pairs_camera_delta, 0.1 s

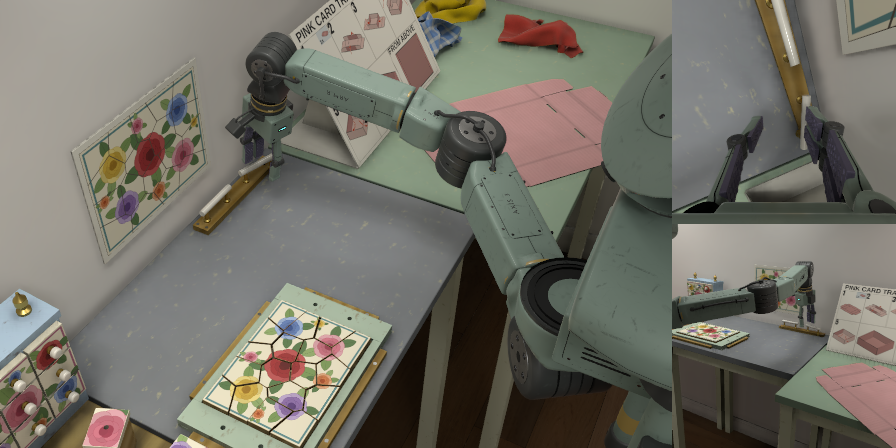R -137 -118 1471, -13 64 76, -66 -63 42, 53. Base. Camera 976, -1 -74 -67

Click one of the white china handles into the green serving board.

position x=-4 y=-13 z=+19 rotation rx=+1.0 ry=-1.1 rz=-0.3 | base forward=+0 left=+0 turn_left=+0.0
